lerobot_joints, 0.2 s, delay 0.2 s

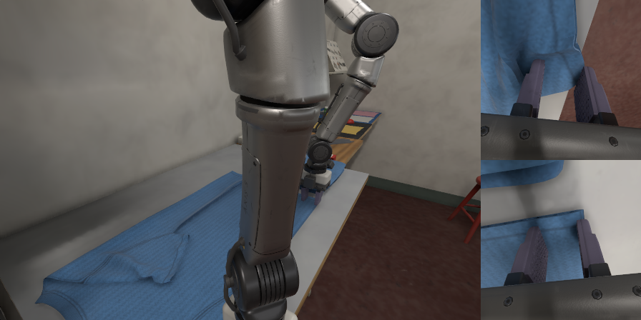R joints -54 9 -16 78 -19 -25 -57, -154 -212 817, 0 0 -100, -100 0 0, 34. L joints -57 12 -10 62 -20 -5 125, -258 296 814, 0 0 -100, -100 0 0, 35. Torso joints 684. Base. Camera -372 499 1232, 54 -75 -37, -81 -58 0
{"right_j1.pos": -53.7, "right_j2.pos": 8.5, "right_j3.pos": -15.8, "right_j4.pos": 77.8, "right_j5.pos": -18.7, "right_j6.pos": -25.2, "right_j7.pos": -56.6, "right_grip.pos": 36, "left_j1.pos": -56.8, "left_j2.pos": 11.6, "left_j3.pos": -9.7, "left_j4.pos": 62.3, "left_j5.pos": -20.4, "left_j6.pos": -5.3, "left_j7.pos": 125.1, "left_grip.pos": 37, "t1.pos": 683.5, "forward.pos": 0.0, "left.pos": 0.0, "turn_left.pos": 0.0}

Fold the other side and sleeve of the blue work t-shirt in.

{"right_j1.pos": -53.3, "right_j2.pos": 8.4, "right_j3.pos": -15.8, "right_j4.pos": 77.0, "right_j5.pos": -18.8, "right_j6.pos": -24.8, "right_j7.pos": -56.6, "right_grip.pos": 33, "left_j1.pos": -56.1, "left_j2.pos": 13.3, "left_j3.pos": -12.1, "left_j4.pos": 65.2, "left_j5.pos": -18.1, "left_j6.pos": -8.7, "left_j7.pos": 125.4, "left_grip.pos": 37, "t1.pos": 683.3, "forward.pos": 0.0, "left.pos": 0.0, "turn_left.pos": 0.0}
